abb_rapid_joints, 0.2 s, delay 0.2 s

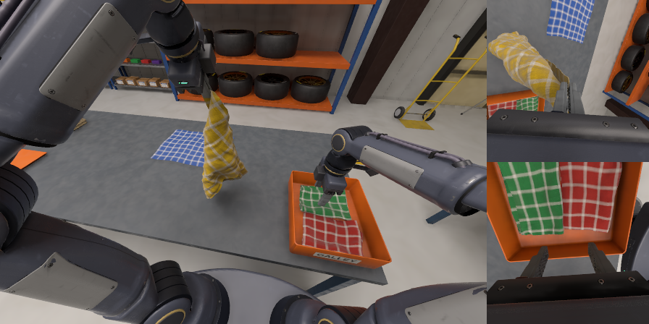R joints -8 12 7 101 -22 73 -67, 409 -189 1003, 0 1 -100, -100 0 0, 66. L joints -40 4 0 65 -36 92 -60, 429 171 1313, 57 0 -82, 82 9 57, 3. Torso joints 452. Base. Head 10 45. Camera 52 14 1469, 70 12 -71, 17 -98 0
T_ROB_R: MoveAbsJ [-8.1,12.3,6.8,101.4,-21.5,72.8,-67.3], vmax, fine, tool0;
T_ROB_R: g_MoveTo 66.2;
T_ROB_L: MoveAbsJ [-39.6,3.6,0.0,64.7,-35.7,92.4,-59.6], vmax, fine, tool0;
T_ROB_L: g_MoveTo 2.6;
Set_torso [452.5];
Set_base [0.0,0.0,0.0];
Set_head [9.9,45.0];

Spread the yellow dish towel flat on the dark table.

T_ROB_L: g_MoveTo 0.0;
Set_base [0.0,0.1,0.0];
